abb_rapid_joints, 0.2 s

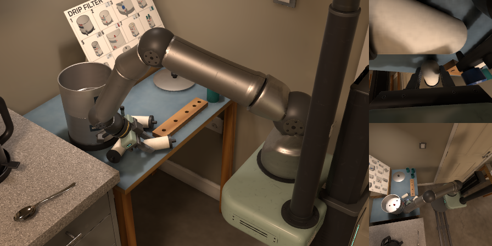R joints -21 63 -7 86 -25 64 -10, 520 27 807, -32 -58 -75, 72 -66 21, 42. Torso joints 575. Base. Camera -284 891 1809, 48 -63 -61, -80 -60 -1
MoveAbsJ [-20.6,63.5,-6.8,85.9,-24.9,64.2,-9.5], vmax, fine, tool0;
g_MoveTo 41.8;
Set_torso [575.3];
Set_base [0.0,0.0,0.0];

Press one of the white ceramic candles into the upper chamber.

g_MoveTo 30.9;
Set_base [0.0,0.2,0.0];
